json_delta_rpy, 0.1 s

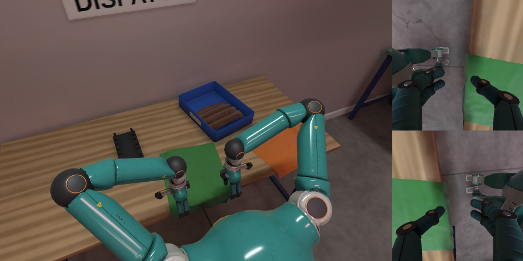R 305 -89 105, -7 0 -100, -100 1 7, 48, tips 0 -33 145, 12 32 147, -12 32 147. L 310 124 106, -6 0 -100, 100 0 -6, 48, tips 0 33 145, 12 -32 147, -12 -32 147. Base. Camera -111 237 977, 64 -27 -72, -38 -93 1

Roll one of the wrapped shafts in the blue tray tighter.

{"right": {"position": {"x": 6.4, "y": 0.7, "z": 10.0}, "rotation": {"roll": -0.2, "pitch": -0.8, "yaw": 0.0}}, "left": {"position": {"x": 6.0, "y": -1.2, "z": 10.2}, "rotation": {"roll": 0.0, "pitch": -0.6, "yaw": 0.0}, "grip": 0.39}}
